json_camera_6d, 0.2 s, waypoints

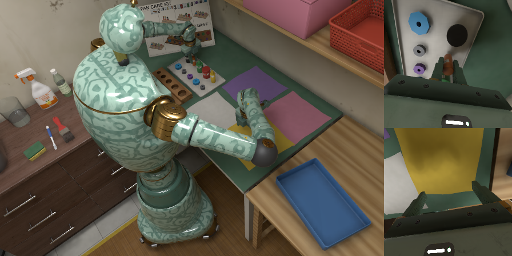R 248 12 1364, 14 60 79, 59 59 -56, 110. L 9 -395 1807, 15 60 79, 80 -54 26, 21. Base. Camera 1237, -14 -60 -79
{"right": {"position": [0.248, 0.012, 1.364], "rotation": [0.795, -0.542, 0.271, 0.589, 0.586, -0.556], "gripper": 0.110}, "left": {"position": [0.009, -0.395, 1.807], "rotation": [-0.584, -0.589, 0.559, 0.798, -0.544, 0.261], "gripper": 0.021}, "base": [0.000, 0.000, 0.000]}

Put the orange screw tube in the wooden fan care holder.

{"right": {"position": [0.248, 0.012, 1.364], "rotation": [0.795, -0.543, 0.270, 0.589, 0.586, -0.556], "gripper": 0.110}, "left": {"position": [0.001, -0.412, 1.784], "rotation": [-0.588, -0.586, 0.557, 0.795, -0.546, 0.265], "gripper": 0.019}, "base": [0.000, 0.000, 0.000]}
